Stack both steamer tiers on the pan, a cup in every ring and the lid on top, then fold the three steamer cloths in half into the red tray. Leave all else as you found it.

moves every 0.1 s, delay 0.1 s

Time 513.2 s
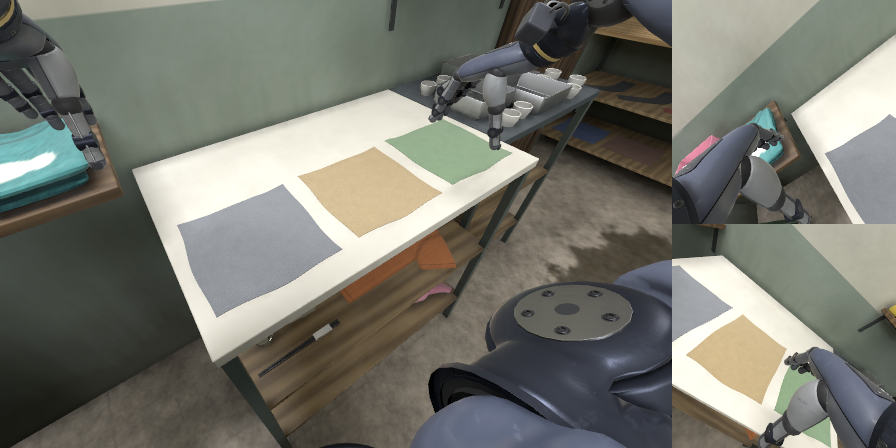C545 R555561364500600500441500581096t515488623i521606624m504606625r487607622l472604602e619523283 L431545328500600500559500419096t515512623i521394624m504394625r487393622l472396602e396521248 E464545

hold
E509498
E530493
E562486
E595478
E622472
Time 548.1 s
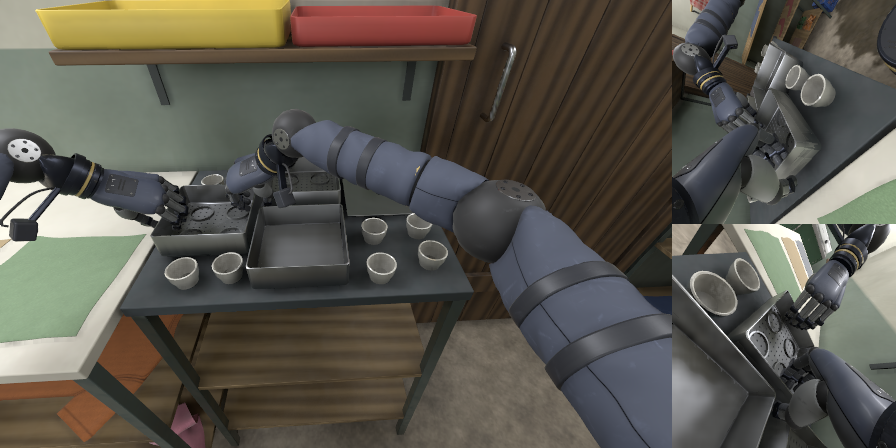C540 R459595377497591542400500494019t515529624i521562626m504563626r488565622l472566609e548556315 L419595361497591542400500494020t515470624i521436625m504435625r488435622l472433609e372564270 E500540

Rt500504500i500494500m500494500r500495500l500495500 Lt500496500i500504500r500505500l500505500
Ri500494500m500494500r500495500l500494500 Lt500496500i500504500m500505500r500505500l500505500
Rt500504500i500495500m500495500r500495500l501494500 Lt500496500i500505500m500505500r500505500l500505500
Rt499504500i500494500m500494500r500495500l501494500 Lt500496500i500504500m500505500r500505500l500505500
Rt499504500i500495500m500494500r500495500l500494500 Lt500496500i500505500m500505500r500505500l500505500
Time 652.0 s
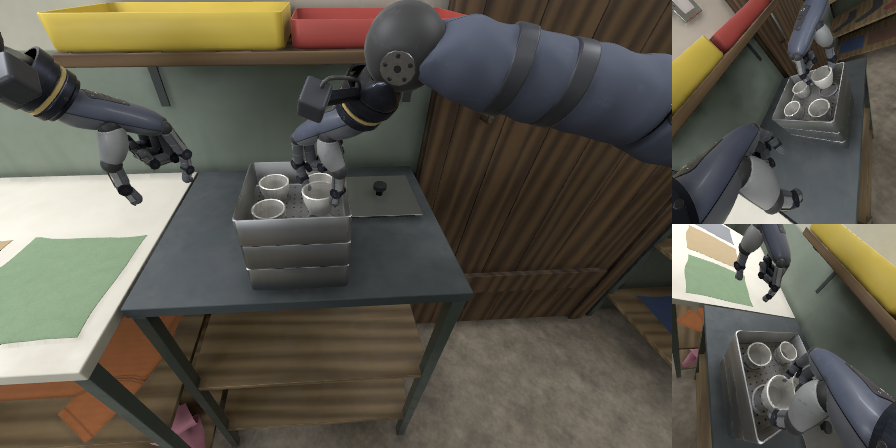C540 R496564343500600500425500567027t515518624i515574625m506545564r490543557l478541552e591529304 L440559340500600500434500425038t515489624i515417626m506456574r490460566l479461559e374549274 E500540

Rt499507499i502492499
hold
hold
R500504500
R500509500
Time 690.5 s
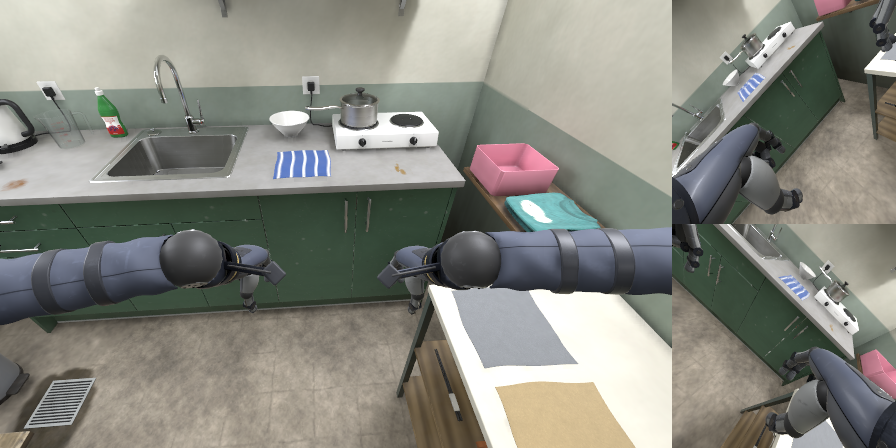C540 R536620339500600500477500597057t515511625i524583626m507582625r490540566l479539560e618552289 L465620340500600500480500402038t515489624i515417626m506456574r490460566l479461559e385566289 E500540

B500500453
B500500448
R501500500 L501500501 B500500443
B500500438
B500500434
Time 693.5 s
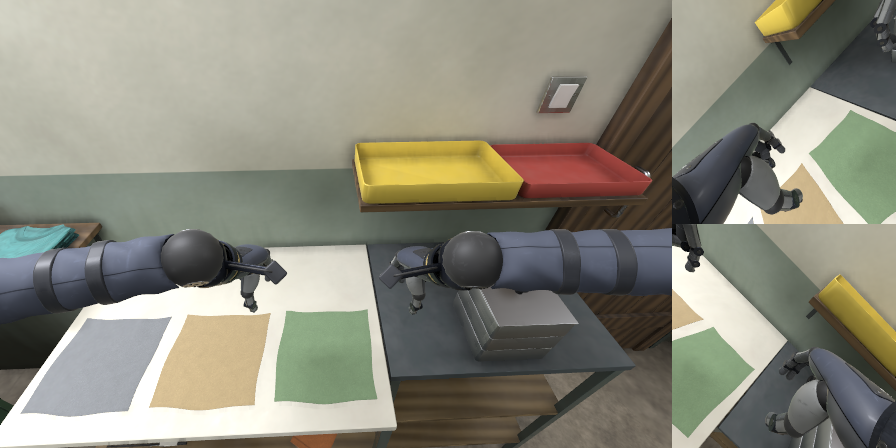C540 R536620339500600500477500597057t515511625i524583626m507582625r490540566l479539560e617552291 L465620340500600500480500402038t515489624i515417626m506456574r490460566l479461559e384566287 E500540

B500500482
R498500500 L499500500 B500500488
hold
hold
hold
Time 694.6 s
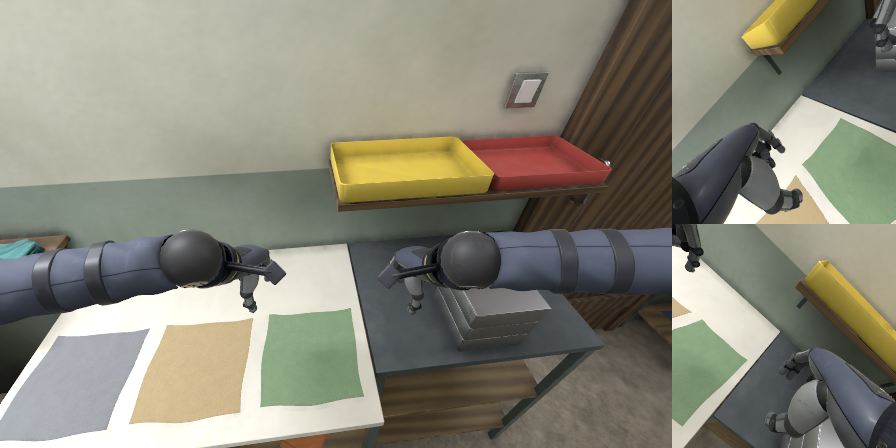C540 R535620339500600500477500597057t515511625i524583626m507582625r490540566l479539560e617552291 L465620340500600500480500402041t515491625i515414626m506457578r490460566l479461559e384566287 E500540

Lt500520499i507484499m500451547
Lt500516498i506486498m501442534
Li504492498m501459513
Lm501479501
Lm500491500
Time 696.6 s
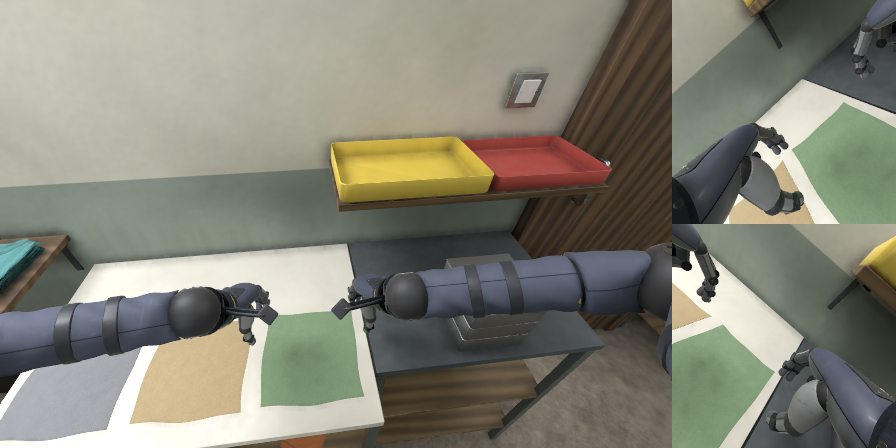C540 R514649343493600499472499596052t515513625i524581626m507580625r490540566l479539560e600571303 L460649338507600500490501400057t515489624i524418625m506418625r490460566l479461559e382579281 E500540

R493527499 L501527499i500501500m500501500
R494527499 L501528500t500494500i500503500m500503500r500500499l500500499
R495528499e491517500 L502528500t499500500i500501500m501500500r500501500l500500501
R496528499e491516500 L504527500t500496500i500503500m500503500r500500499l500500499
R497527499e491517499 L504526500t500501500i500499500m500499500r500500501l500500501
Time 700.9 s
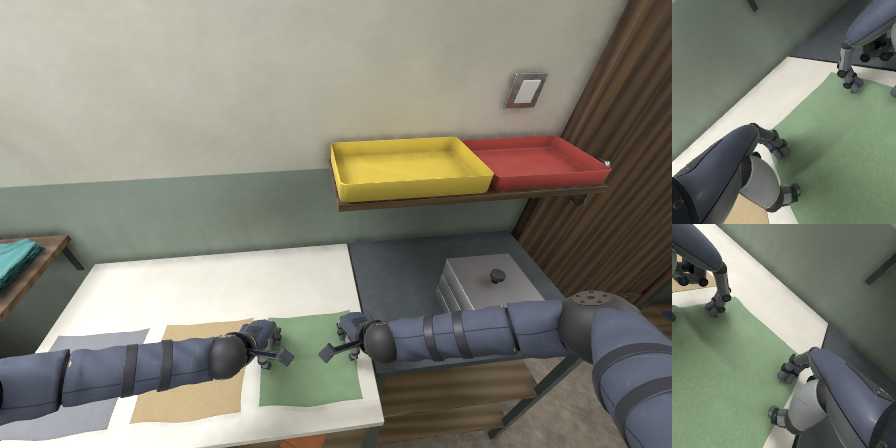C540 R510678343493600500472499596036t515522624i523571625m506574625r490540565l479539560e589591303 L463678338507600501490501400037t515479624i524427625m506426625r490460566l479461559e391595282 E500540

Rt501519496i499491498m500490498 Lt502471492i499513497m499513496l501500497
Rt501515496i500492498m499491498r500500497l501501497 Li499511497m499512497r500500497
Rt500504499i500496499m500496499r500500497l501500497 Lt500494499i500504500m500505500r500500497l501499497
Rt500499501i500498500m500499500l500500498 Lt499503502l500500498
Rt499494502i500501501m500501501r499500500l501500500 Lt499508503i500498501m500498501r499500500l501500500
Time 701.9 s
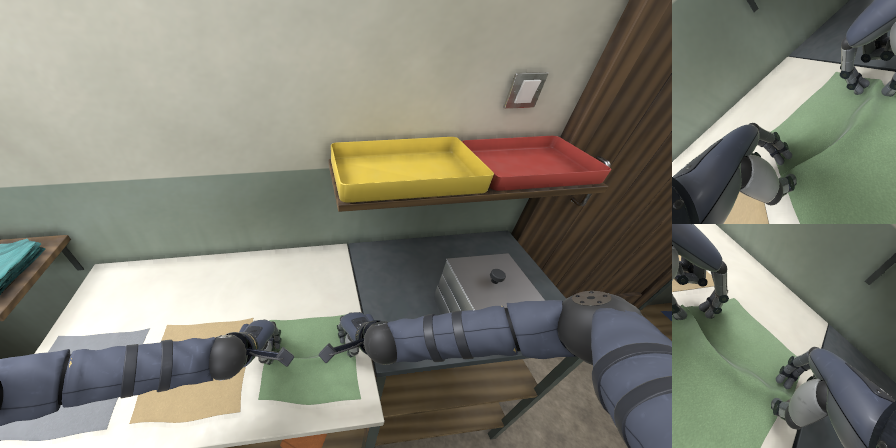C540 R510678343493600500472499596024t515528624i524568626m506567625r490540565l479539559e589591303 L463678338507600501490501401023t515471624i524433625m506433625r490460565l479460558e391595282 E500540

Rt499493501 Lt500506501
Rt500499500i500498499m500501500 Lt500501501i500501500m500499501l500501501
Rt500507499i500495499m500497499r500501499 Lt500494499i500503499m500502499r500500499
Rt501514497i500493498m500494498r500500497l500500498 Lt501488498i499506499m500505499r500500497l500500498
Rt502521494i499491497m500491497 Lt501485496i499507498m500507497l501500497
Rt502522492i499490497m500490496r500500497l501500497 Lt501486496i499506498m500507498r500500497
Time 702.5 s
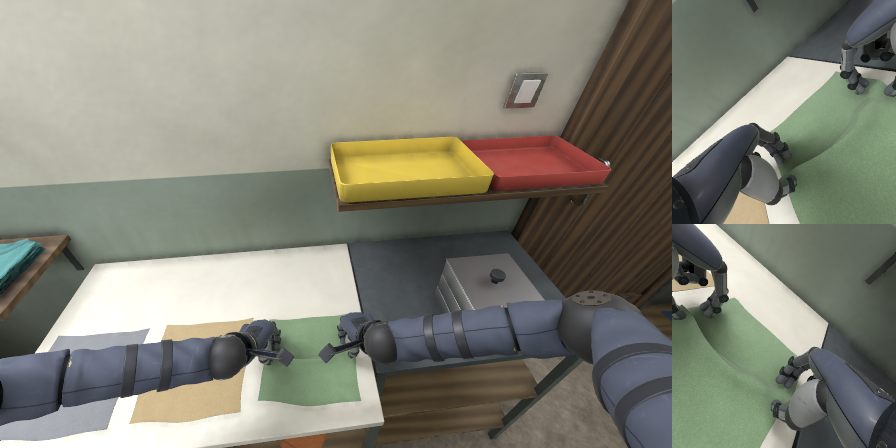C540 R510678342493600499472499596010t516537622i523561624m506563623r490540564l479539558e589591302 L463678338507600501490501400011t516464623i523438624m506436624r490460564l479461557e391595282 E500540

Rt502517493i499491497m500492497r500500497 Lt501486495i499507498m500507498r500500497l501499498
Rt501509497i499494499m500495499r500500497l501501498 Lt501493497i500504499m500504499l501499498
Rt501514494i499492498m499493498r500500497l500500498 Lt502489495i499507498m500506498r500500497l500500498
Ri499491498r500500497l500500498 Lt501490496r500500497l500500498
Rt502519491i498488496m499490496l500500498 Lt502483492i499511496m499509496l500500498
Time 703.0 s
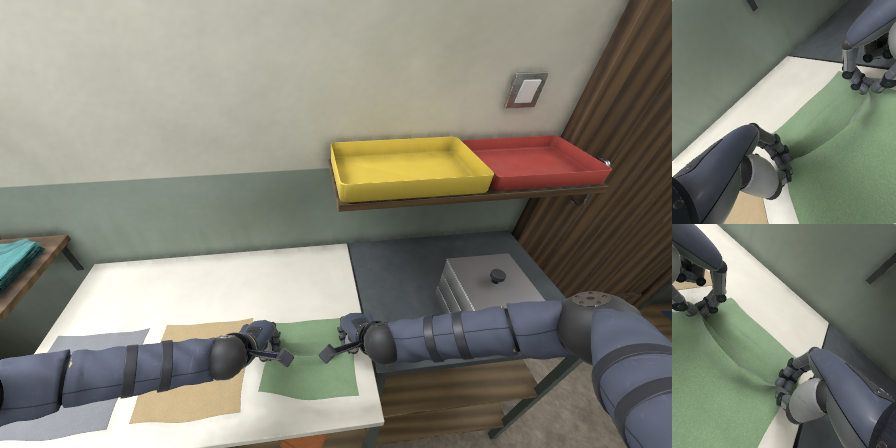C540 R510678342493600499472499596000t516544620i523558624m506558623r491540560l479540554e589591302 L463679338507600501490501401000t516456620i522441623m506442623r491460560l479460554e391595282 E500540

Rt502520491i498487496m500489496r500501498l500501498 Lt503481491i499512496m499510496r500499497l500499498
Rt502521490i498487495l500501498 Lt503480490m499511495l500499498
Ri498486495m499488495r499501498 Lt502480490i498513496
Rt502523489i498485494r499501499l500501499 L500500500t502479490m500510496r499499499l500499499
Rm499488494r499501499l500501499 Li497514495l500499499
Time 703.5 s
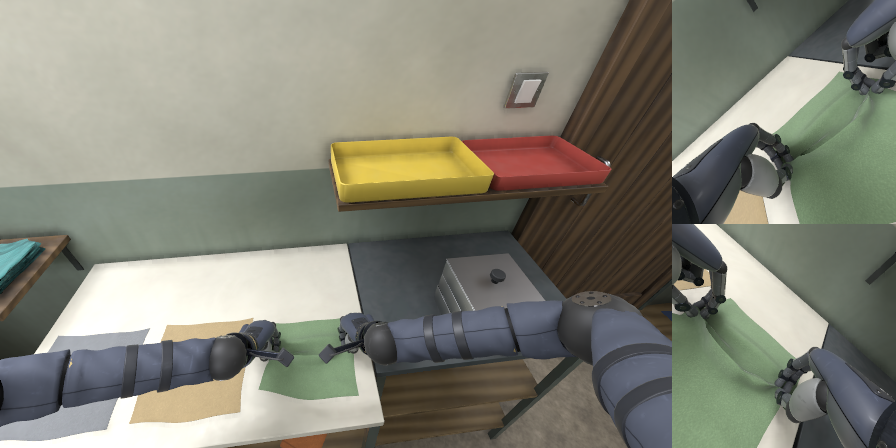C540 R510678342493600500472499596000t516544621i523558625m505557624r490541557l479541552e589591302 L463678338507600501490501401000t517455621i524442624m505444623r490459557l479459552e391595282 E500540

Lt502478489i497514495m500511495r499499499
Ri497484494m500487494r500502499 Lt502477488i497515494r500498499
Lm500512494
Rt502524488
Ri497483493
Rm499487493 Li498516494
hold
Rt502522489i499484494m499488494
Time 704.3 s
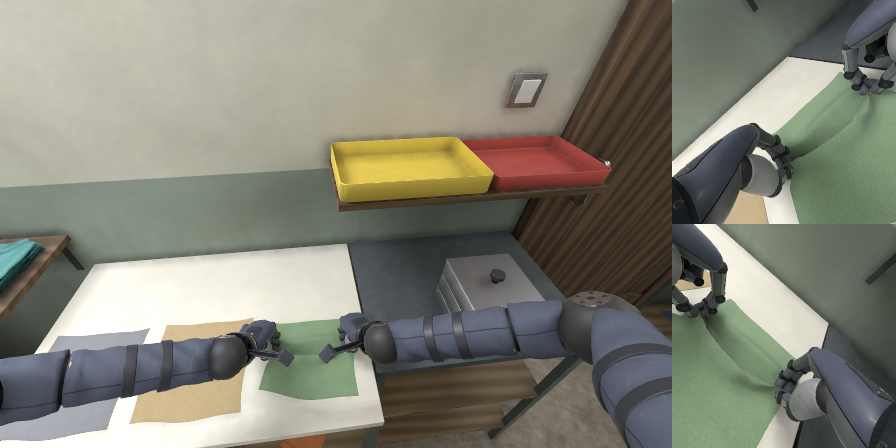C540 R510678343493600500472498596000t516544622i522559625m506557624r490543556l478542551e589591302 L463678338507600501490501400000t518456621i525443625m507444624r490457556l478458551e391595282 E500540

Rt501509496i500492497m500495497r500498503l501499503 Lm498513494
Rt499494501i501500499m501502500r500499505l501498507 Lt501476488
Rt498489502i500503500m501505501r500498506l500499505
R500502500t498487503i501504501l500499503
Rt499489502i501505501m500506502r500500502l500500502 Lt501475487
Rt499488502i500506501m500507502r500500502
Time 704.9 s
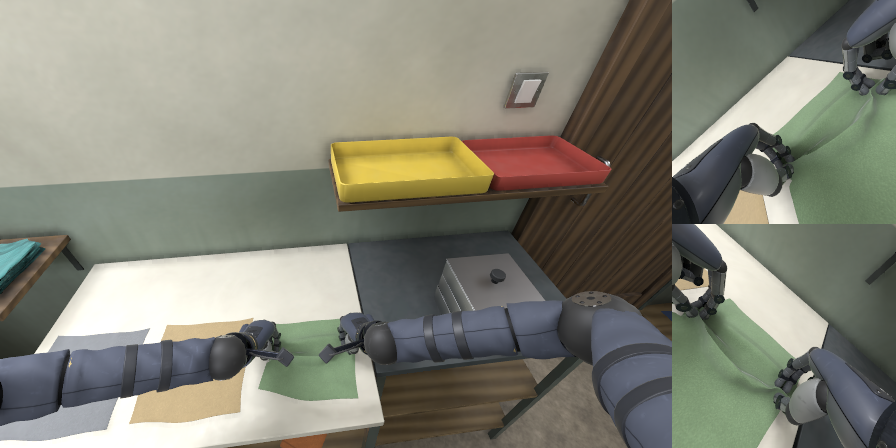C540 R510678343493600500472498596010t515535623i524561625m506560624r490541562l478540557e589591302 L463678338507600501490501400000t518455622i525443625m505447623r490457556l478458551e391595282 E500540

Rt500489502i500504500m500507502r500500502l500500502
Ri500501500m500506502r500500502 Li496516493
Rt500493501r500500502
Rt500492501i500501500m500506501
Rt500493500r500499501l501499501
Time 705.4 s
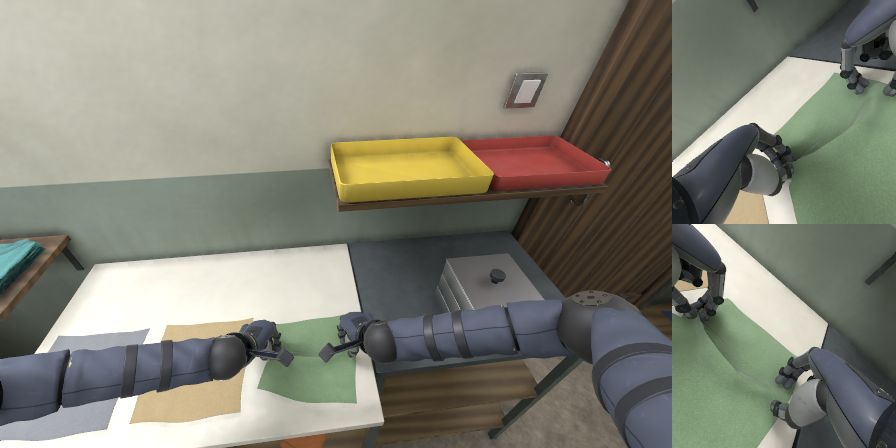C540 R510678343493600500472499596024t515527625i524564626m506566625r490541565l478540559e589591303 L463678338507600501490501400000t518455622i525443625m505447623r490457556l478458551e391595282 E500540

Rt500491500i500504500m500508501
Rm500507501
Rm500507501
hold
Rt500491501i500503500m500508501
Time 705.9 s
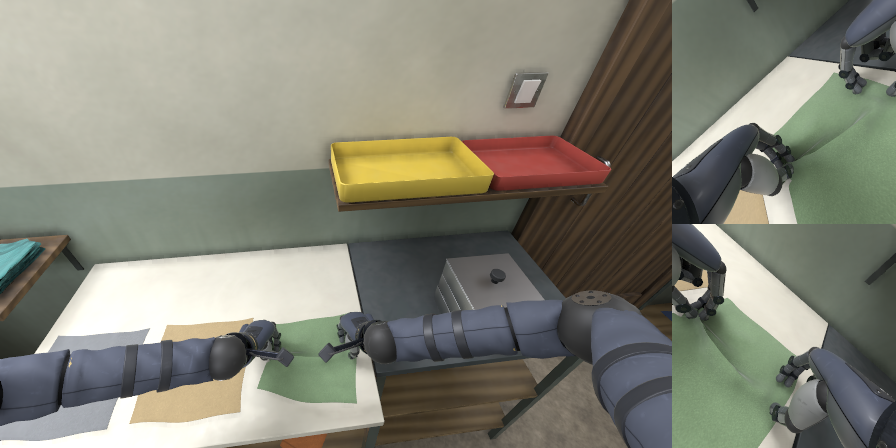C540 R510678343493600500472499596031t515523624i524568626m506570625r490540566l479539560e589591303 L463678338507600501490501400000t518455622i525443625m505447623r490457556l478458551e391595282 E500540

hold
Rt500488501i500505500m500510501
Rt500489500
Rt500487500i500504500m500509501
hold
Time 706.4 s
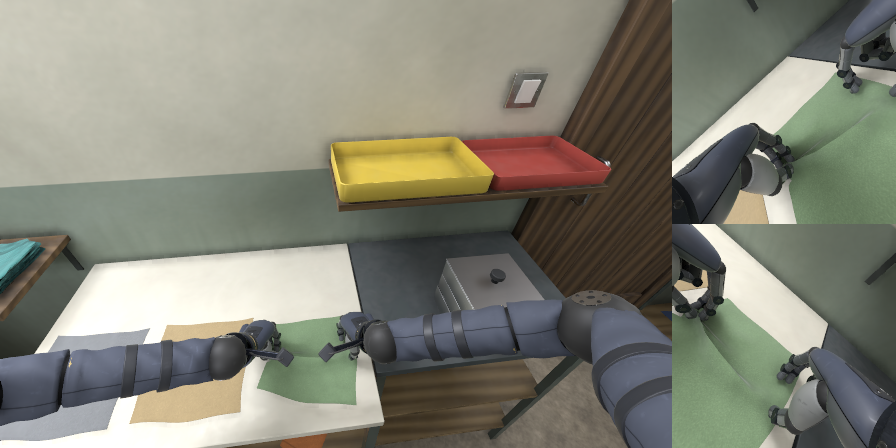C540 R510678343493600500472499596042t515518624i524573626m506577625r490540566l479539560e589591303 L463678338507600501490501400000t518455622i525443625m505447623r490457556l478458551e391595282 E500540

Rt500488500i500504500m500509501
hold
Rt500490499i500505500m501510500
Rt500493499
Rt500495500
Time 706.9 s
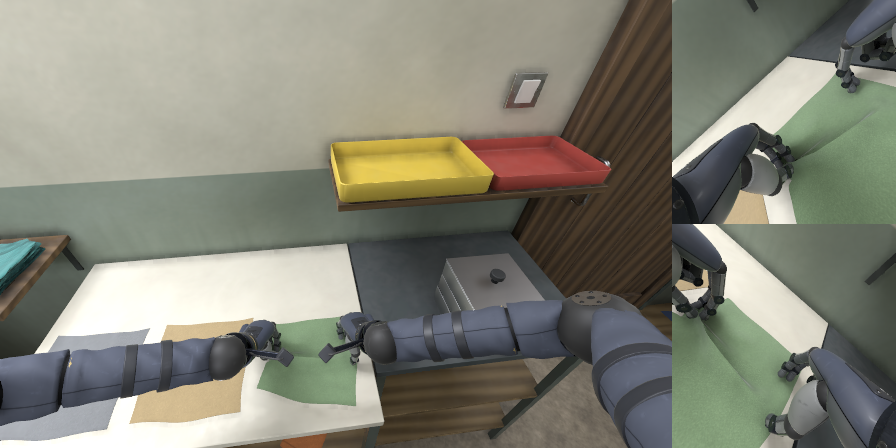C540 R510678343493600500472498596057t515509624i524579626m506582625r490540566l479539560e589591303 L463678338507600501490501400000t518455622i525443625m505447623r490457556l478458551e391595282 E500540

Rt500504500i499495499m500498500l500500499
Rt501518499i499489498m499490499r500501498l500500498
Rt502530496i499484498m499483498r500500497l501500497
Rt502530495i499486498m499484497r500500497
Rt501516497m500490499r500500497l501501497
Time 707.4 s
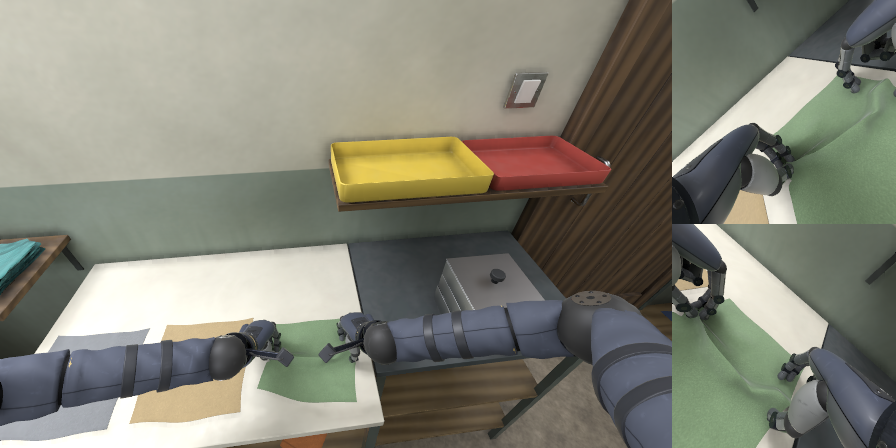C540 R510678343493600499472499596027t516528622i523567624m506573623r490540564l479539558e589591302 L463678338507600501490501400000t518455622i525443625m505447623r490457556l478458551e391595282 E500540

Rt499502500i500495500m500495500r500500497
Rt499494503m500498502r500500497l500500498
Rt499493503i501500501r500500497l500500498
Rt499494502l500500498
Ri500500501m500499501r500501498
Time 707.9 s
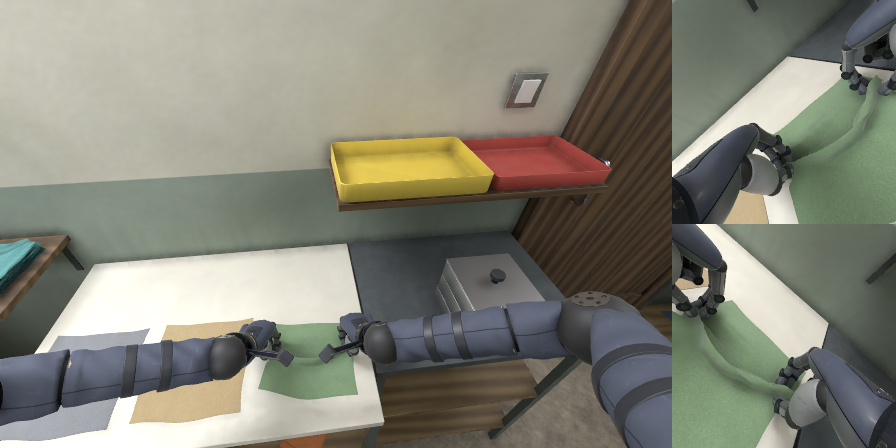C540 R510678343493600500472498596015t516533622i523561624m506565623r490540560l479539554e589591302 L463678338507600501490501400000t518455622i525443625m505447623r490457556l478458551e391595282 E500540

Rt499496501i500499501r500502500l500501500
Rt499496501i500499501m500500501l500501501
Rr499500502l500500502
Rr500499503l500500502
Rt500497501l500499502
Rr500500503l500500502
R501500500
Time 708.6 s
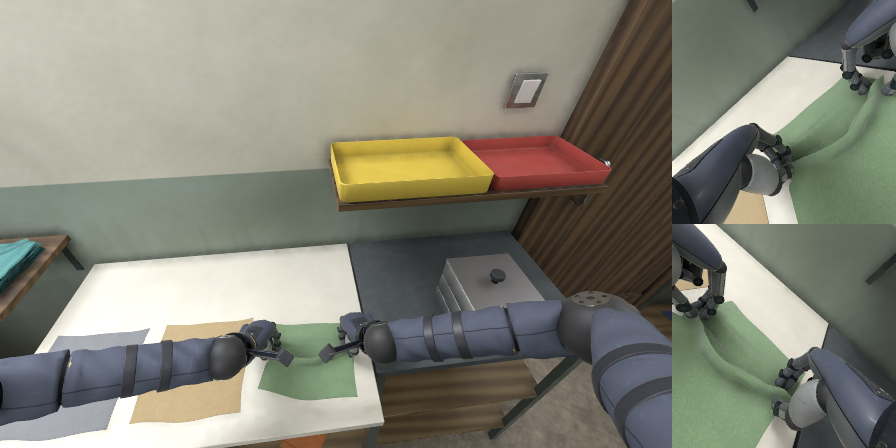C540 R510678343493600500472498596018t516530623i523560625m506564624r490541562l478540556e589591302 L463678338507600501490501400000t518455622i525443625m505447623r490457556l478458551e391595282 E500540

R501498499l501500502
R500496500r500500501
R499495501
R500495501t500496500i500510500m500506500r500500502l500500502
R500496500t500487500i500518500m500514500
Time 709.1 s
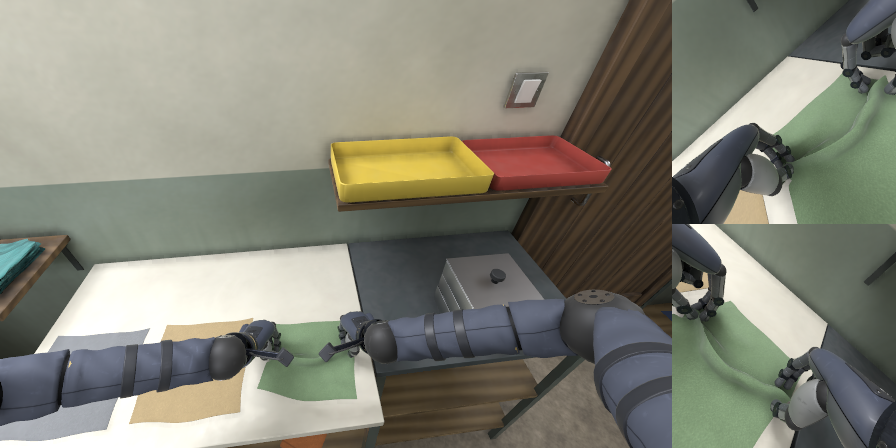C540 R510677342493600499472499596020t515528624i523560625m506565625r490541564l479539558e589590302 L463678338507600501490501400000t518455622i525443625m505447623r490457556l478458551e391595282 E500540

Rt500486500i500519500m500515500
Rr500499501
hold
hold
hold
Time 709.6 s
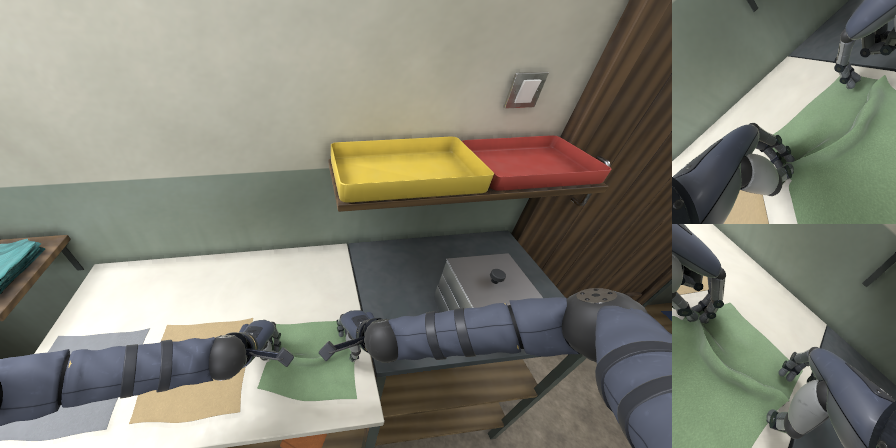C540 R510676342493600499472499596053t515513624i523581625m506580625r490540566l479540560e590589302 L463678338507600501490501400000t518455622i525443625m505447623r490457556l478458551e391595282 E500540

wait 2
R499501501
hold
R500500500
hold
Rt500502500i500498500m500499500
R498500499501501500500t500504500
R496500496502502499500t500501500i500499500m500500501
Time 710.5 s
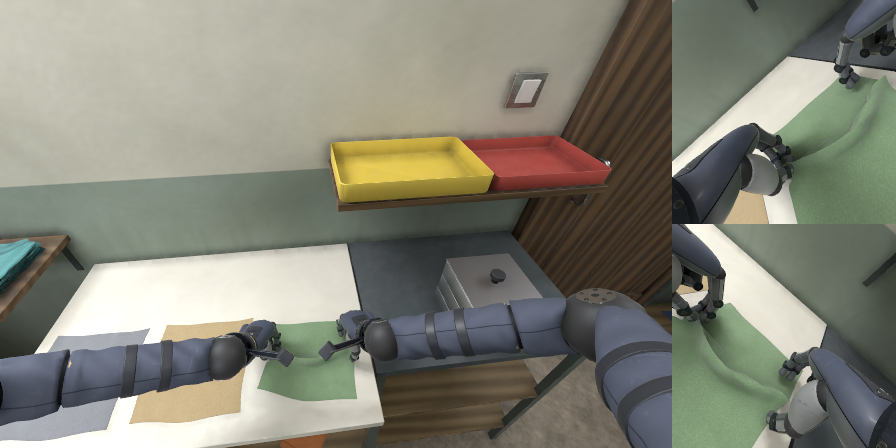C540 R509676342493600500472498596050t515515624i523579625m506580625r490540566l479540560e589590302 L463678338507600501490501400000t518455622i525443625m505447623r490457556l478458551e391595282 E500540

R496500495502502499500t500504500i500496500m500496500
R496500495502502498500t500504500i500495500m500496500
R497501494m500495500
R498502494501501499500t500505500i500498500m500498500r500500499e497501501
R500504496t499499500r500501500
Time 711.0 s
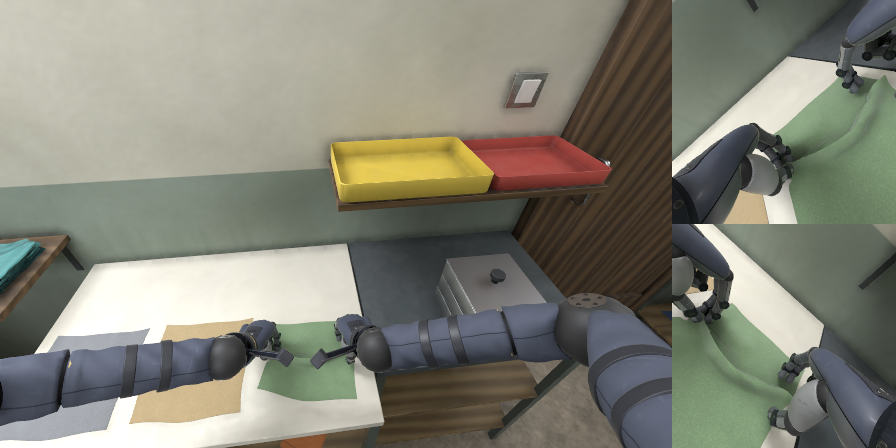C540 R508676340496600503475496597041t516519624i523574625m506576625r490540566l479540560e587592302 L463678338507600501490501400000t518455622i525443625m505447623r490457556l478458551e391595282 E500540

R500505498t500504500i500497500m500498500
R500506499t500499500i501500500m500499500
R500506500
Ri500502500
Rr500499500
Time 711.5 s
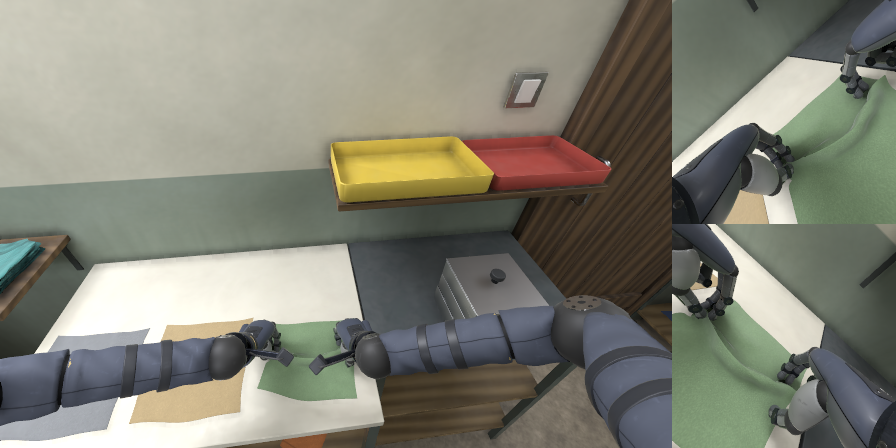C540 R508678339496600504475496597039t515520624i524574625m506574625r490541566l479540560e587593302 L463678338507600501490501400000t518455622i525443625m505447623r490457556l478458551e391595282 E500540

Rt500498501
hold
Rt500499501i500499500m500499500
Rt500502500i500498500
R500505501t500499500i500499500
R500505502t501502500i500499500
R500504503t502513498i500494499m500494499r500501498l500500498
R500504503t501504500i500496500m500496500r500501500l500499500
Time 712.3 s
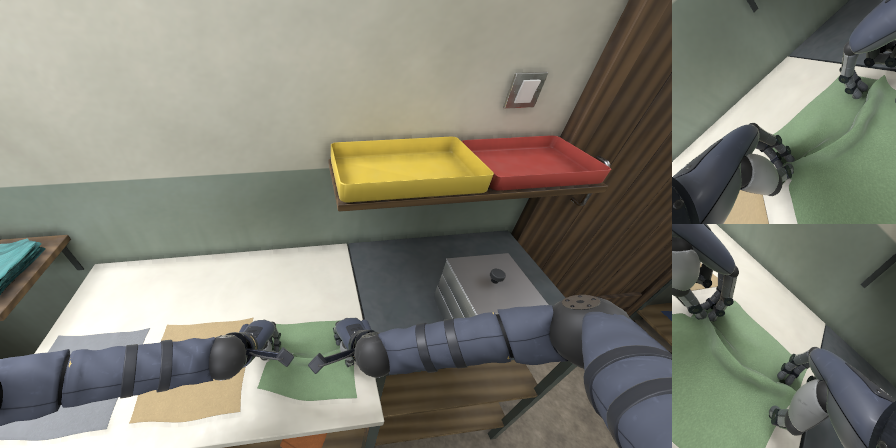C540 R507678340496600503475496597036t514522624i524572625m506572625r490540566l479540559e586593303 L463678338507600501490501400000t518455622i525443625m505447623r490457556l478458551e391595282 E500540

R500504504t501503500i500496500m500496500
Rt500500501i500497501m500497501r500500501
R501504503t500501501i500496500m500496500
R501504503i500496500m500496500
R501504503t500503501i500495500m501496500
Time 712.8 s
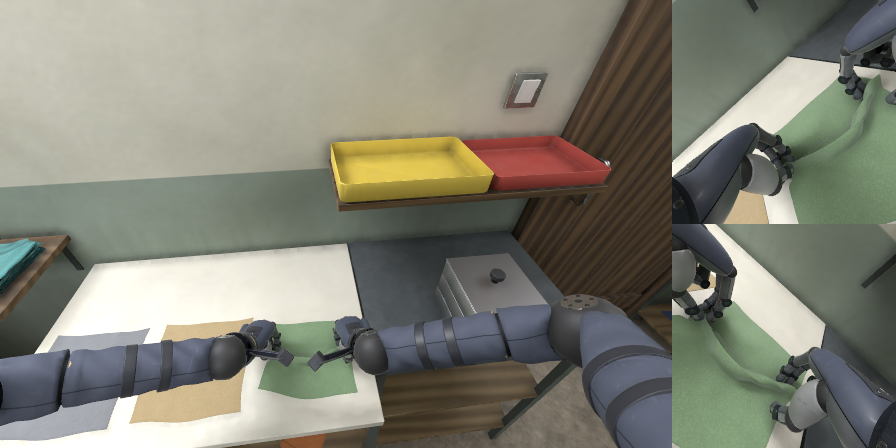C540 R507678341496600503475496597026t515526624i524566625m506566625r490541566l478539560e586593303 L463678338507600501490501400000t518455622i525443625m505447623r490457556l478458551e391595282 E500540

R501504504t500504500m501496500
R501504504t500505500i500496500m500496500
R500505504t500506500i500495500m500495500
R500504504i500495500m500495500
R501504503t500505500i500495500m500495500
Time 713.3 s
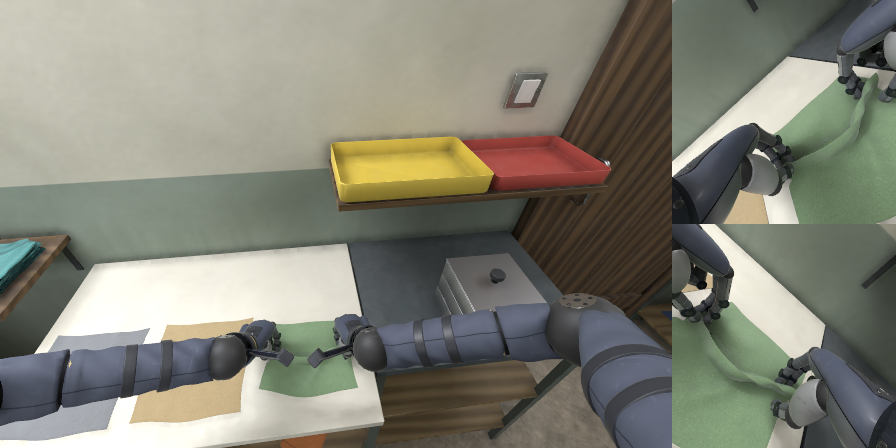C540 R507678342496600503475496597015t515530624i524560626m506560625r490541566l478539560e585593303 L463678338507600501490501400000t518455622i525443625m505447623r490457556l478458551e391595282 E500540

R501504503t500505500i500494500m500495500
R500504503t500505500i500494500m500495500
R500504503t500505500i500494500m500495500
Rt500506500i500494499m500495500
Rt500506500i500494499m500495500
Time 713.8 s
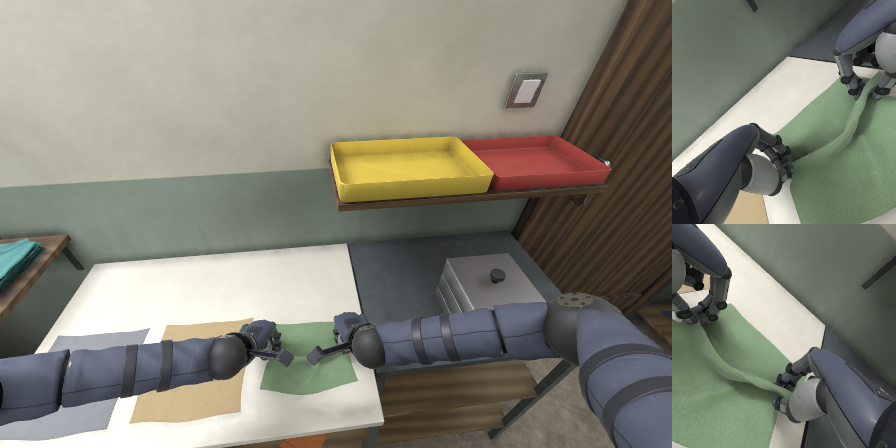C540 R506678343496600503475496597002t515536625i524552626m507553626r490541566l478539560e585592303 L463678338507600501490501400000t518455622i525443625m505447623r490457556l478458551e391595282 E500540

Rt500501499m500494499
Rt501515495i497492497m499492496r500500499l500501499
Rt503529488i495486494m498486492r500500497l501500497
Rt505539481i493483491m497483489l501501497
Ri493483492r500500497
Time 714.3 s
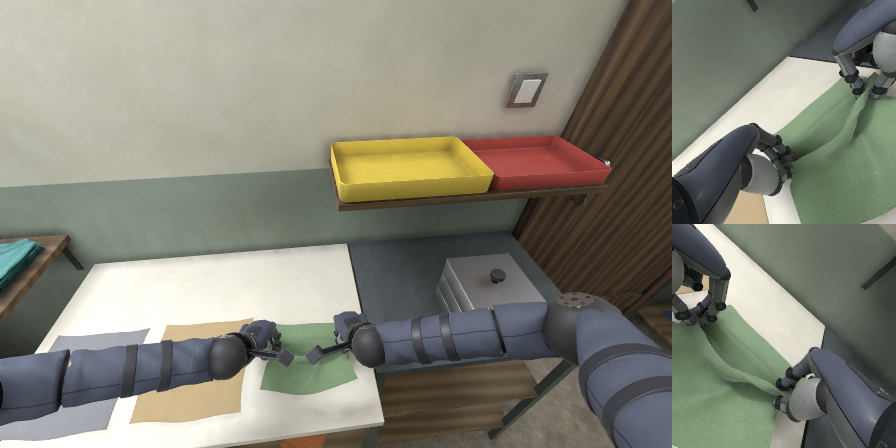C540 R506678344496600504475495597000t515535625i525548625m506551626r490541564l479539558e585592303 L463678338507600501490501401000t518455622i525443625m505447623r490457556l478458551e391595282 E500540

Ri492485492r500500497l501501497
Rt505538482
Rr500500497
Ri493483492r500500497l500500498
R502503500l500500498 L500500501
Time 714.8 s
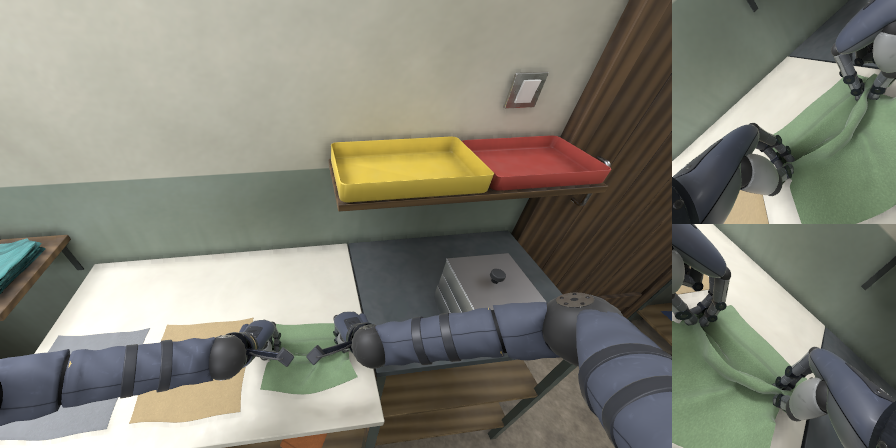C540 R506678344496600504475495597000t515536625i525549625m507551626r491540560l479540554e585593303 L463678338507600501490501401000t518455622i525443625m505447623r490457556l478458551e391595282 E500540

R502501500i493482491r499501497l500500498 L500498501
R502498500l500501498 L500495501
R501494500 L500492500e498493502
R501490500r500501499l500501499 L500489499
R501488500r500501499l500501499 L500487500
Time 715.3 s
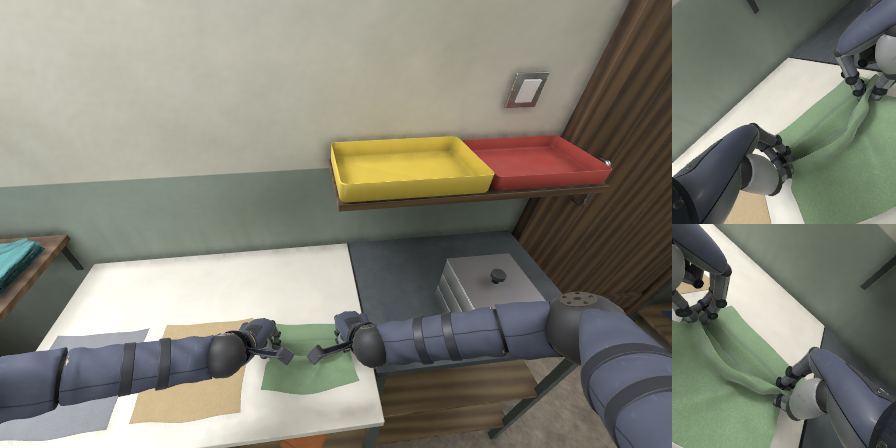C540 R507676343496600503475496597000t514536625i524549625m507551626r490541557l479541551e586591303 L463676338507600501490501401000t518455622i525443625m505447623r490457556l478458551e390593282 E500540

R501486500e503489504 L500486500
R501484500r500501499 L500484500
R500483500 L500483500
R500482500 L500483500
R501482500 L500483500
